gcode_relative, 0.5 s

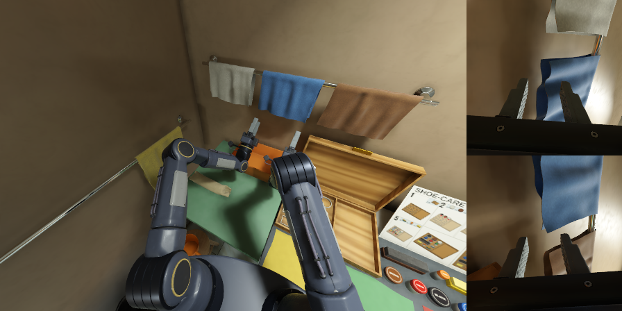R 660 -112 306, 74 -21 64, -62 16 77, 41. L 714 79 308, 74 -20 64, -62 17 77, 41. Base. Head 15 45. Camera 53 22 736, 68 18 -71, 26 -97 0

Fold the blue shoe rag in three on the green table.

T1 G91 G1 X24.8 Y-4.3 Z17.8
T2 G91 G1 X18.2 Y-3.8 Z20.0
